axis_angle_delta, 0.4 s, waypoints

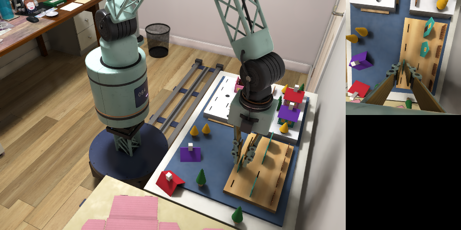R 726 -330 876, 0 0 -100, 100 -2 0, 16. Camera 808 -1013 1629, -33 68 -66, 90 44 0

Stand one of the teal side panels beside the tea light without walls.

position: 0.0 0.0 -0.3; rotation: -0.46 -0.87 -0.14 0.1; gripper: 0.0
